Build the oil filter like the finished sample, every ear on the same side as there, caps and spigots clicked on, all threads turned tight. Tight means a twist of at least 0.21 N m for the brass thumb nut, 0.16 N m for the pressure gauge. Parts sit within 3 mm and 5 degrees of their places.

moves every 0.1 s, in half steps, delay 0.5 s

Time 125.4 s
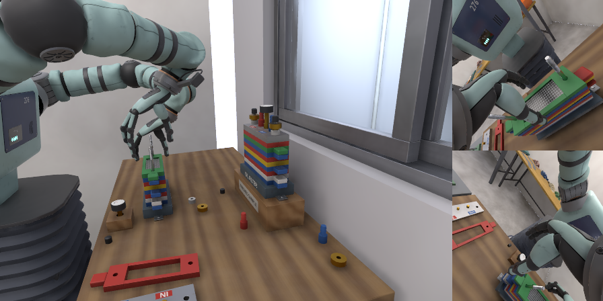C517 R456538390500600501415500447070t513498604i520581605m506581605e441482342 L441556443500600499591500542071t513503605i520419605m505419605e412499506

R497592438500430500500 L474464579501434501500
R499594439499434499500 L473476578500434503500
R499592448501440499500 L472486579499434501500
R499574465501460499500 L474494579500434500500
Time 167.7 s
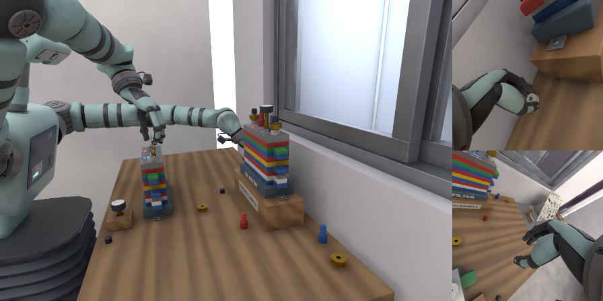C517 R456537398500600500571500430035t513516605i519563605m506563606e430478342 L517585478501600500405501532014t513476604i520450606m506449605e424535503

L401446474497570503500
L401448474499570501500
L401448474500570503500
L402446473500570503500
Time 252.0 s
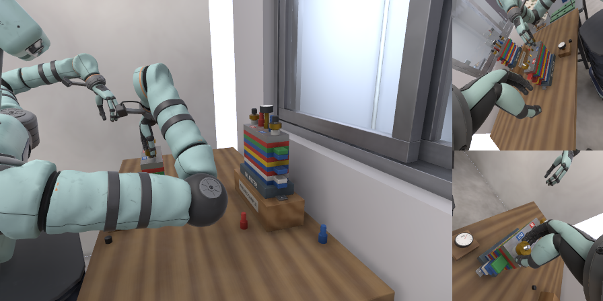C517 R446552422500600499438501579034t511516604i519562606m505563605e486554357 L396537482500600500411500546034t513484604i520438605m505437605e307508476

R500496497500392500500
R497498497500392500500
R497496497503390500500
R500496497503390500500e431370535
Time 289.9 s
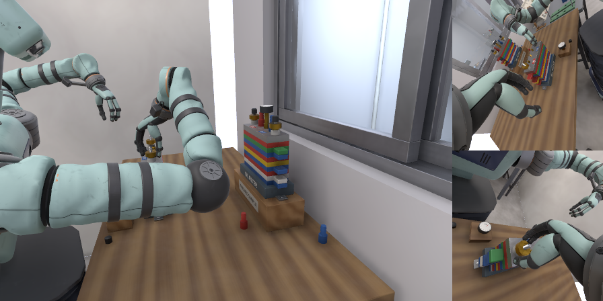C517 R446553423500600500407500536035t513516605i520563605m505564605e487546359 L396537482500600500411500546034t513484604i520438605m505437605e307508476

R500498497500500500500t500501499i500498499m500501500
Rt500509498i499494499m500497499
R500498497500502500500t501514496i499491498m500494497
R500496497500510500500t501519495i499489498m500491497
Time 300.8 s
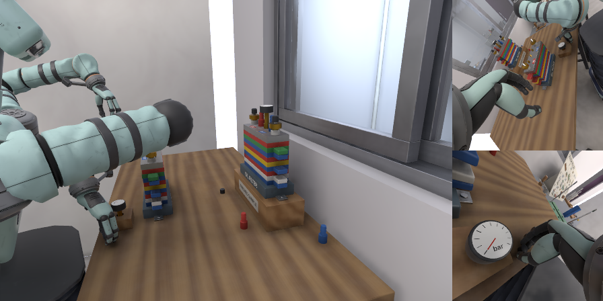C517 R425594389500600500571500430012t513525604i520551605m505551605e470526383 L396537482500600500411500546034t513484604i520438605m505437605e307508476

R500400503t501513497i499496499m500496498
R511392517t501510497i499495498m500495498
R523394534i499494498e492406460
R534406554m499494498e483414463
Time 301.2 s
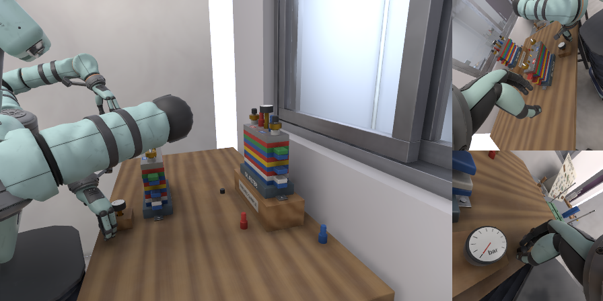C517 R425588389500600500571500430011t513525604i520549605m505549605e470521382 L396537482500600500411500546034t513484604i520438605m505437605e307508476

R544418569
R548426576t500509498
R548428579
R548430576
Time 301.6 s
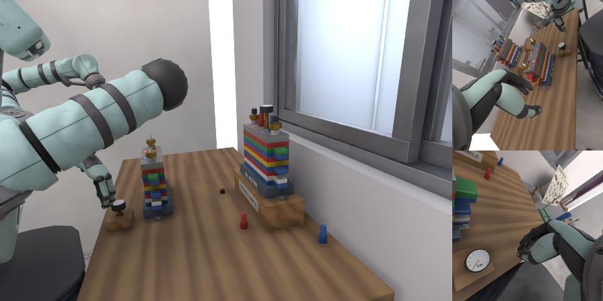C517 R428566393500600500571500430008t513528604i520549605m506549605e469502375 L396537482500600500411500546034t513484604i520438605m505437605e307508476

R547438572
R537462557504500499500
R525486537
R514498517
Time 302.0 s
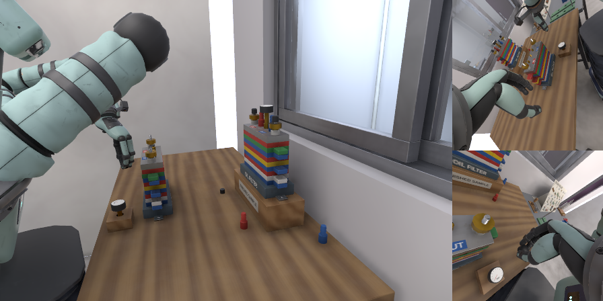C517 R438550409500600499571499429008t513527604i520549605m505548605e462486370 L396537482500600500411500546034t513484604i520438605m505437605e307508476

hold
hold
hold
hold
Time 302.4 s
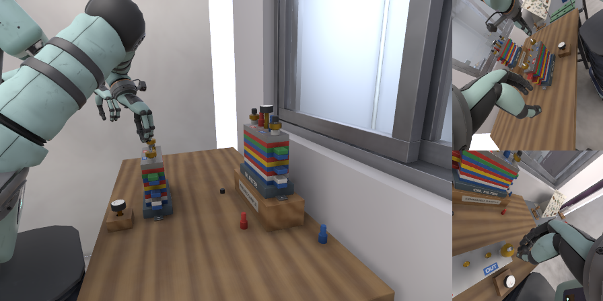C517 R445542422499600500571500429008t513527604i520549605m505548605e454482372 L396537482500600500411500546034t513484604i520438605m505437605e307508476

Rt499510497i499496499m500496498
hold
hold
R500500497
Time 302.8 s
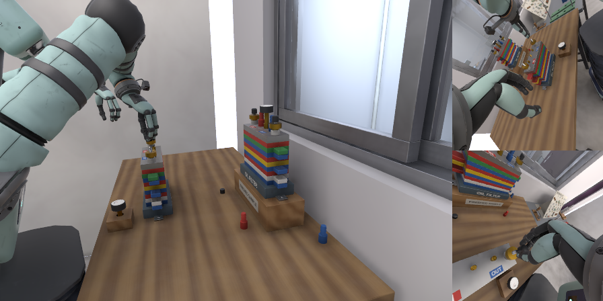C517 R446542423500600500571500429008t513527604i520549605m505548605e454482372 L396537482500600500411500546034t513484604i520438605m505437605e307508476

R500504497
R501508496
R500506494
R499504496
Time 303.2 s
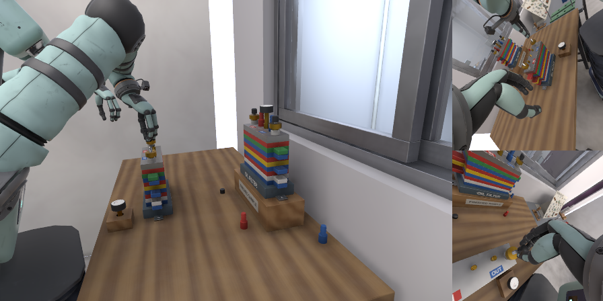C517 R446542423500600500571500430008t512527604i520549605m505549605e454482372 L396537482500600500411500546034t513484604i520438605m505437605e307508476

R500506497
R500508497
R500508497
R499508496
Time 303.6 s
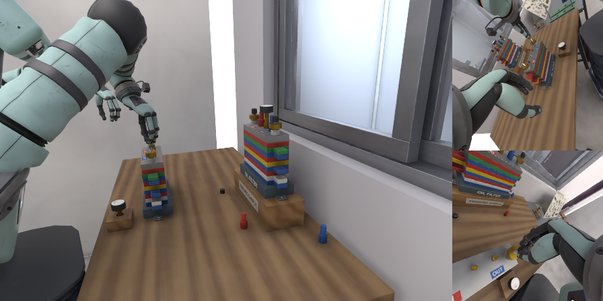C517 R446544423500600500571500430008t512527604i520549605m505549605e455483372 L396537482500600500411500546034t513484604i520438605m505437605e307508476

R499508496
R499506499
R499504499
hold
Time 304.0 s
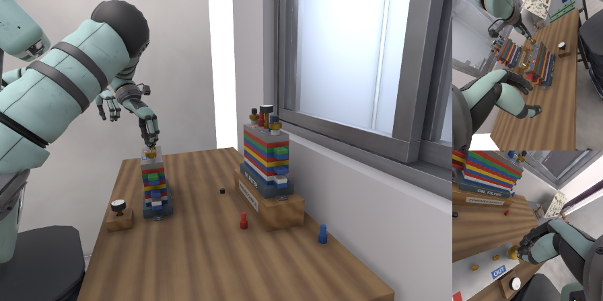C517 R446546423500600500571500429008t512527604i520549605m505549605e456484373 L396537482500600500411500546034t513484604i520438605m505437605e307508476

hold
Rt500507498
R500500497t500503499i500499499m500498499
Rt500499500i500501500m500501500
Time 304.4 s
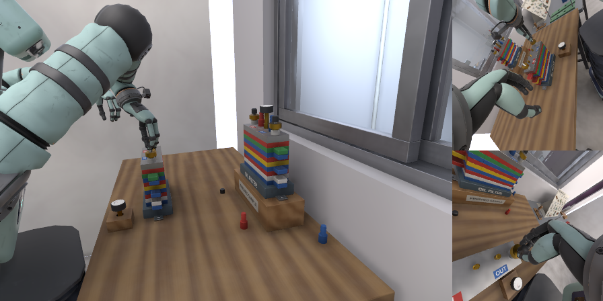C517 R446548423500600500571500429008t512528604i520549605m505549605e456485374 L396537482500600500411500546034t513484604i520438605m505437605e307508476

R499498496t500499500
R500496497t500498500i500502500m500502500
R500492497t500498500i500503500m500503500
R499480496t500495500i500507500m500507500
R500470494t500493500i500509500m500509500
R506474489
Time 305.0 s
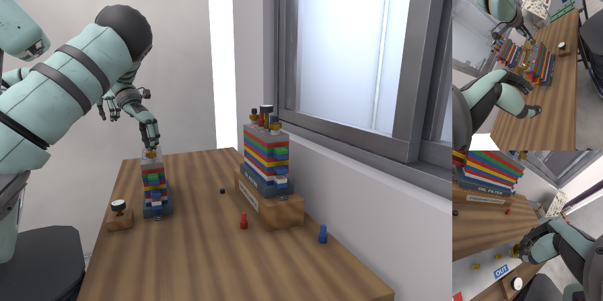C517 R446548423500600500571500430011t512526604i520550605m505550605e456485374 L396537482500600500411500546034t513484604i520438605m505437605e307508476

R513482479t501497500
R516494476e518500484
R513504479e521508490
R508508486
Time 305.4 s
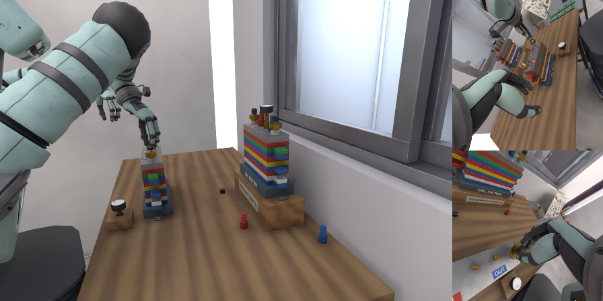C517 R446545423500600501571500430022t512522604i520556605m505556605e455483372 L396537482500600500411500546034t513484604i520438605m505437605e307508476

R503508494
R500506497
R499508496
R501512496
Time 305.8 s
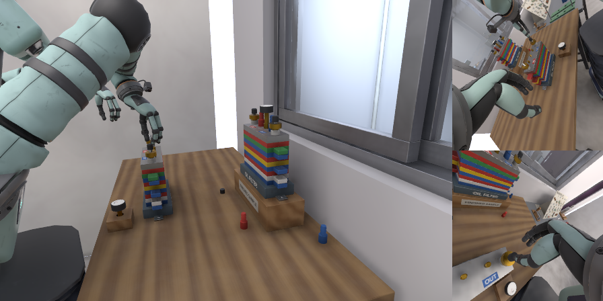C517 R449543419500600501571501430028t513519604i520560605m505560605e459482368 L396537482500600500411500546034t513484604i520438605m505437605e307508476

R504516496497500500500
R504518496t499499501
R503522497
R503522497
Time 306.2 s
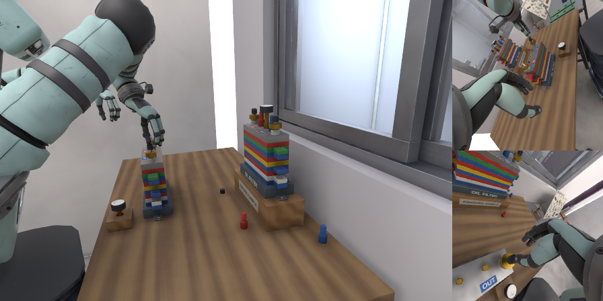C517 R449544418500600501571501430028t513519604i520560605m505560605e460483368 L395537482500600500411500546034t513484604i520438605m505437605e307508476

hold
R503522497t498499501
hold
R503518497
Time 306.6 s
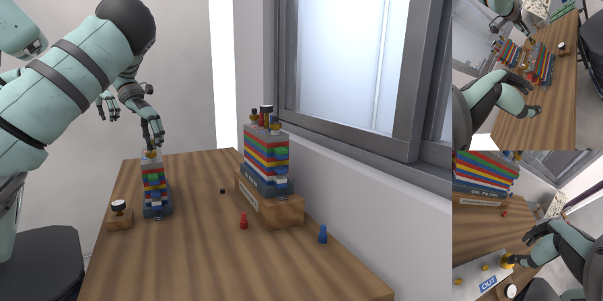C517 R450545418499600502571502430028t513519604i520560605m505560605e461484368 L395537482500600500411500546034t513484604i520438605m505437605e308508477

R507502501494498497500
R514490508494494497500t499500501
R537504528497486497500
R559528545499476499500t501501500
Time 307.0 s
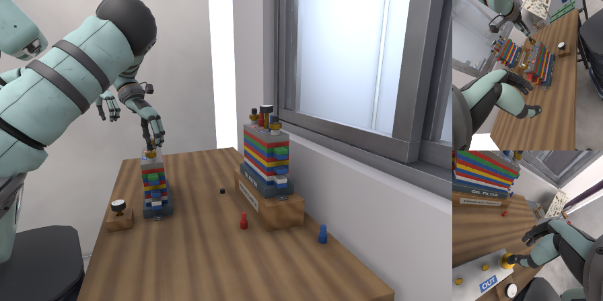C517 R450545418499600503571503429029t513518604i520560605m505560605e461484368 L395537482500600500411500546034t513484604i520438605m505437605e308508477

R569548552500474497500t501501500
R572560555500474497500
R572564555501472499500
R572564555501472499500
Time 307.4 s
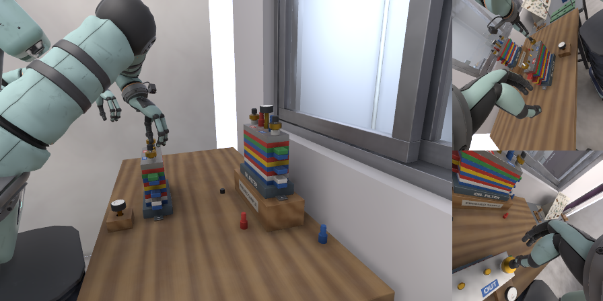C517 R454545422499600500575501433029t511518605i520560605m505560605e460484369 L396537482500600500411500546034t513484604i520438605m505437605e308508476

R571564554501472499500e521572530
R569566552503472500500
R568568551504474499500
R561566547503478497500
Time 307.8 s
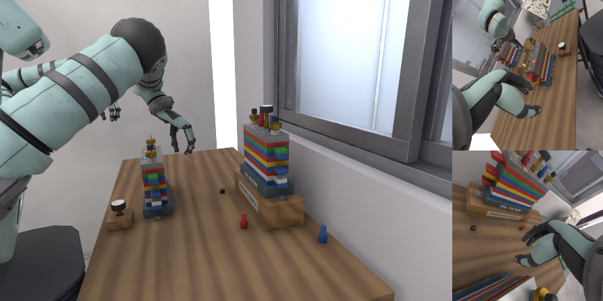C517 R470558434499600499586500449029t512518605i520560605m505560605e463493375 L396537482500600500411500546034t513484604i520438605m505437605e307508476

R541558530501484499500
R520544514
R507522504503496497500
hold
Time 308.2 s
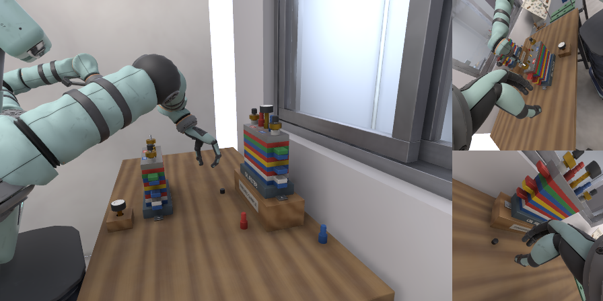C517 R485573446499600499595501468029t512519605i520560605m505560605e466508381 L396537482500600500411500546034t513484604i520438605m505437605e307509476

hold
R499498496501500501500
hold
hold
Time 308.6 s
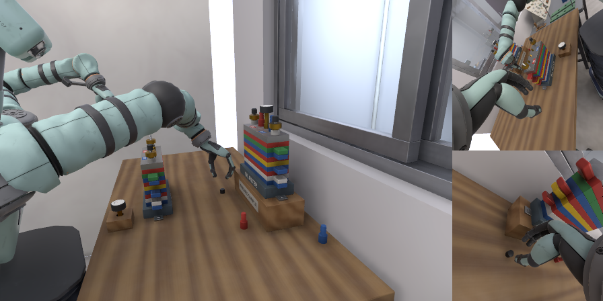C517 R491583451500600499597500475029t512519605i520560605m505560605e466517384 L396537482500600500411500546034t513484604i520438605m505437605e307509476

hold
R499514499
R499528499
R500534497
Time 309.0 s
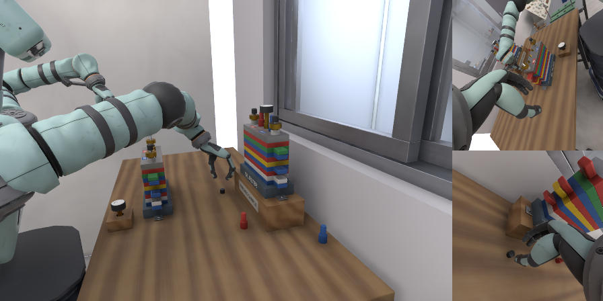C517 R491583451500600500597500475029t512519605i520560605m505560605e467517384 L396537482500600500411500546034t513484604i520438605m505437605e307508476

R501530496
R499528496
R499524496
R500514497
hold
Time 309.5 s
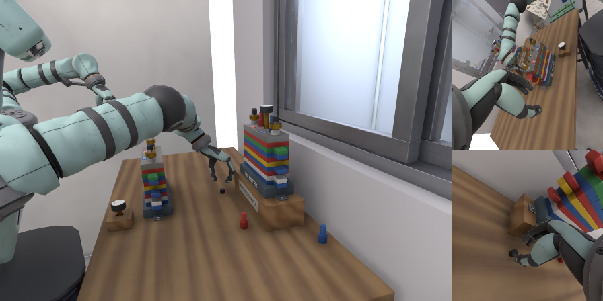C517 R491587451500600500597500475029t512519605i520560605m505560605e467521385 L396537482500600500411500546034t513484604i520438605m505437605e307509476

hold
R499496496
hold
hold
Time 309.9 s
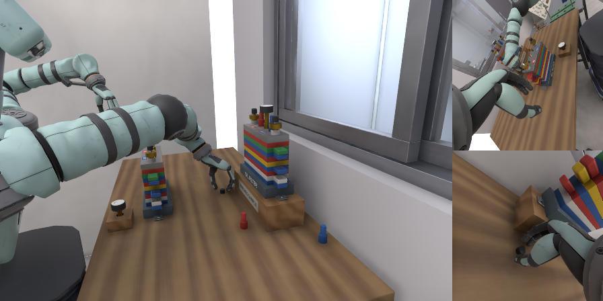C517 R491594451500600500597500475029t512519605i520560605m505560605e467524385 L396537482500600500411500546034t513484604i520438605m505437605e307509476

Rt501505499i500498500m500497500
R500498497t501507499i500495500m500495500
Rm500495500
Rt500504500i500495500m500495500
Rt500503500i500495500m500495500
Ri500495500m500495500
Rt500503500i500495500m500495500
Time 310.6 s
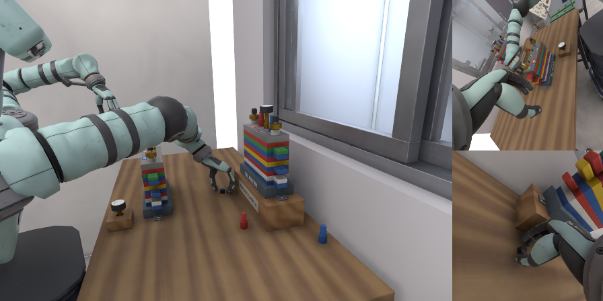C517 R491594451500600500597500475025t513521605i520559605m505559605e467524385 L396537482500600500411500546034t513484604i520438605m505437605e307508476

Rt500504500i500495500
R499494496t500499500i500495500m500500499
R497490497t500501500i500497500m500498499
R497474497t500506498i499498499m500496498
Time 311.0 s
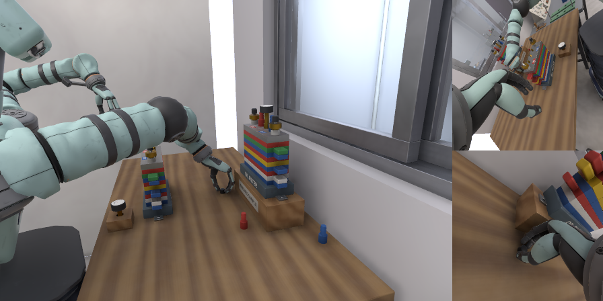C517 R491594451500600500597500475013t513526604i520553605m505552605e467524385 L396537482500600500411500546034t513484604i520438605m505437605e307509476

R494456497500498500500t501511497m500495498
R477434500500488500500t501509498m500496499
R458418503500478500500i499497499
R436416504500466500500t500508497i499496498m500495498
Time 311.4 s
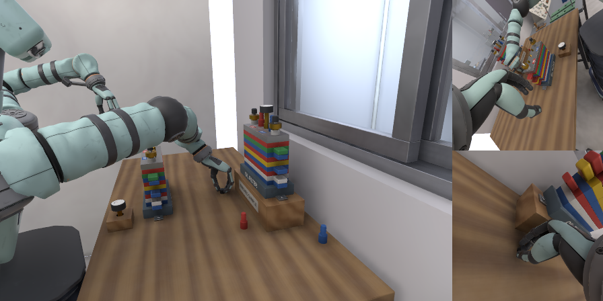C517 R491594451500600500597500475011t513525605i520548606m505551605e467524385 L396537482500600500411500546034t513484604i520438605m505437605e307509476

R424422506500458500500t500509497i499495498
R417426507500456500500t500510497m500494497e494454486
R415430508500454500500t500511497
R417430507499454501500
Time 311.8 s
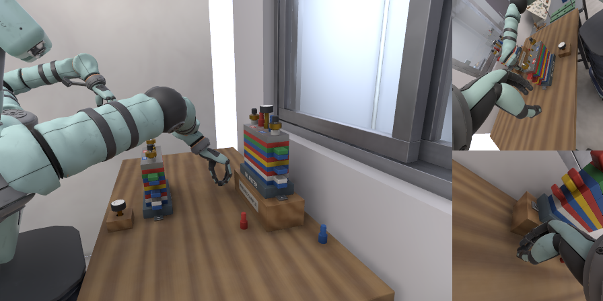C517 R488583451500600500598500481009t513528604i520549606m505550606e467514383 L396537482500600500411500546034t513484604i520438605m505437605e307509476

R415430508499454501500
R415428508500454500500
R417430507500454500500
R417434507500454503500
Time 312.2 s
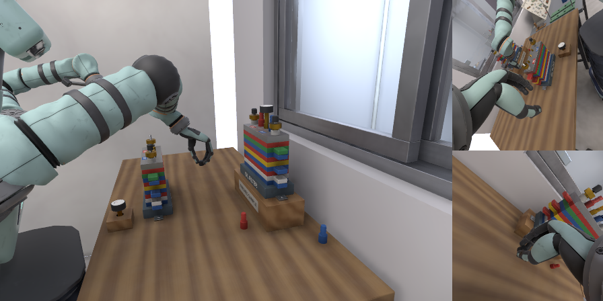C517 R471566453501600501599499512008t513528604i520548605m505550605e465501379 L396537482500600500411500546034t513484604i520438605m505437605e307508476

R422440507500458503500
R442464504500468500500
R462490501500478500500
R480498500
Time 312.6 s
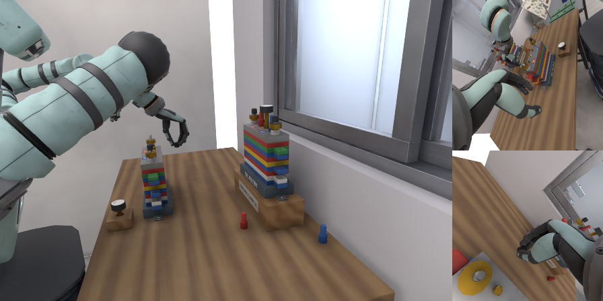C517 R452551456501600500589499546008t513528604i520548605m505550605e461492376 L396537482500600500411500546034t513484604i520438605m505437605e307508476

hold
R500498497501500501500
hold
hold
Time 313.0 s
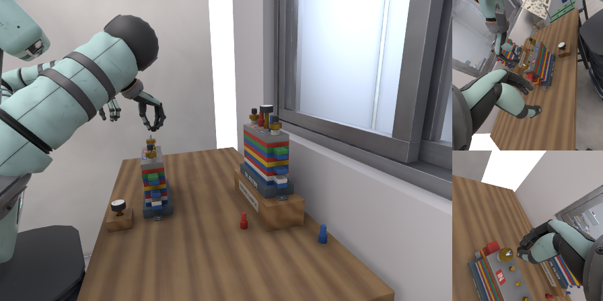C517 R438542457501600500572500569008t513528604i520548605m505550605e458489376 L396537482500600500411500546034t513484604i520438605m505437605e307508476

hold
hold
R500500497
R500504497
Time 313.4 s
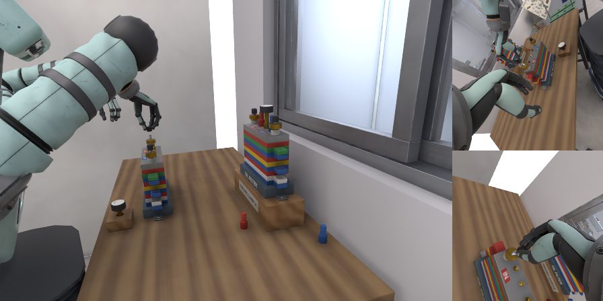C517 R436542458500600500570500571008t513528604i520548605m505550605e458489376 L396537482500600500411500546034t513484604i520438605m505437605e307508476

R497506497
R497506497
R500504497
R500506497
R500508497
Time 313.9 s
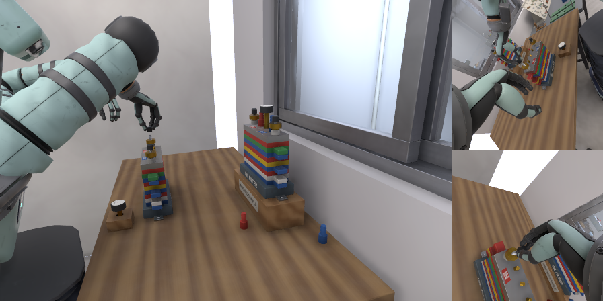C517 R436543458500600500570500571008t513528604i520548605m505550605e458490376 L396537482500600500411500546034t513484604i520438605m505437605e307508476

R500508497
R500506497
R500506497
R499506496
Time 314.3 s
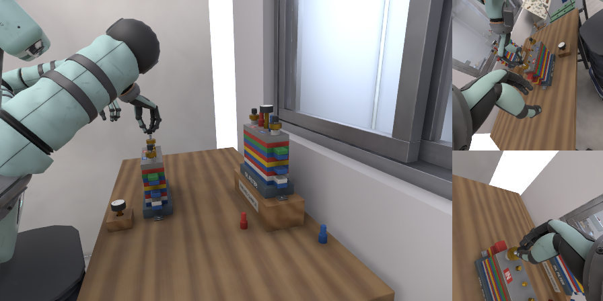C517 R436545458500600500570500571008t513528604i520548605m505550605e459490376 L396537482500600500411500546034t513484604i520438605m505437605e307508476

R497504497
hold
R500500497
hold
